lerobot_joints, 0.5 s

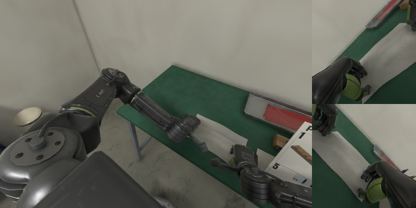R joints 84 32 -124 120 10 -73 109, 456 -91 19, 25 -3 -97, 96 16 24, 25, tips 15 30 124, 21 70 125, 4 70 125, -13 70 121, -27 72 109. L joints 75 38 -112 117 10 -72 98, 476 114 19, 24 4 -97, -97 11 -23, 27, tips 15 -27 124, 21 -69 125, 4 -70 125, -13 -70 122, -28 -72 109. Torso joints 465. Base. Camera 88 48 584, 55 41 -73, 60 -80 0
{"right_j1.pos": 84.1, "right_j2.pos": 31.6, "right_j3.pos": -124.2, "right_j4.pos": 119.6, "right_j5.pos": 9.8, "right_j6.pos": -72.8, "right_j7.pos": 108.6, "right_grip.pos": 26, "right_thumb_x.pos": 15.4, "right_thumb_y.pos": 29.7, "right_thumb_z.pos": 123.7, "right_index_x.pos": 21.1, "right_index_y.pos": 69.7, "right_index_z.pos": 125.1, "right_middle_x.pos": 3.9, "right_middle_y.pos": 69.5, "right_middle_z.pos": 125.2, "right_ring_x.pos": -12.9, "right_ring_y.pos": 69.8, "right_ring_z.pos": 121.2, "right_little_x.pos": -27.5, "right_little_y.pos": 71.6, "right_little_z.pos": 109.4, "left_j1.pos": 75.2, "left_j2.pos": 38.4, "left_j3.pos": -111.5, "left_j4.pos": 117.1, "left_j5.pos": 10.2, "left_j6.pos": -71.6, "left_j7.pos": 97.5, "left_grip.pos": 28, "left_thumb_x.pos": 14.9, "left_thumb_y.pos": -27.3, "left_thumb_z.pos": 123.6, "left_index_x.pos": 20.7, "left_index_y.pos": -68.9, "left_index_z.pos": 125.1, "left_middle_x.pos": 4.1, "left_middle_y.pos": -69.5, "left_middle_z.pos": 125.1, "left_ring_x.pos": -12.6, "left_ring_y.pos": -69.8, "left_ring_z.pos": 121.8, "left_little_x.pos": -28.0, "left_little_y.pos": -71.8, "left_little_z.pos": 109.3, "t1.pos": 464.9, "forward.pos": 0.0, "left.pos": 0.0, "turn_left.pos": 0.0}

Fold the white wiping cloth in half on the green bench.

{"right_j1.pos": 84.1, "right_j2.pos": 32.2, "right_j3.pos": -124.6, "right_j4.pos": 123.1, "right_j5.pos": 11.8, "right_j6.pos": -75.0, "right_j7.pos": 108.4, "right_grip.pos": 40, "right_thumb_x.pos": 15.2, "right_thumb_y.pos": 15.4, "right_thumb_z.pos": 125.5, "right_index_x.pos": 21.1, "right_index_y.pos": 69.7, "right_index_z.pos": 125.5, "right_middle_x.pos": 4.0, "right_middle_y.pos": 68.9, "right_middle_z.pos": 125.1, "right_ring_x.pos": -12.9, "right_ring_y.pos": 69.8, "right_ring_z.pos": 121.1, "right_little_x.pos": -27.6, "right_little_y.pos": 72.3, "right_little_z.pos": 109.6, "left_j1.pos": 74.9, "left_j2.pos": 39.1, "left_j3.pos": -112.5, "left_j4.pos": 122.3, "left_j5.pos": 11.3, "left_j6.pos": -76.0, "left_j7.pos": 98.7, "left_grip.pos": 37, "left_thumb_x.pos": 14.9, "left_thumb_y.pos": -18.7, "left_thumb_z.pos": 125.5, "left_index_x.pos": 21.1, "left_index_y.pos": -68.6, "left_index_z.pos": 125.2, "left_middle_x.pos": 3.6, "left_middle_y.pos": -69.6, "left_middle_z.pos": 125.5, "left_ring_x.pos": -12.4, "left_ring_y.pos": -69.6, "left_ring_z.pos": 121.2, "left_little_x.pos": -27.9, "left_little_y.pos": -71.9, "left_little_z.pos": 109.3, "t1.pos": 463.0, "forward.pos": 0.0, "left.pos": -0.1, "turn_left.pos": 0.0}
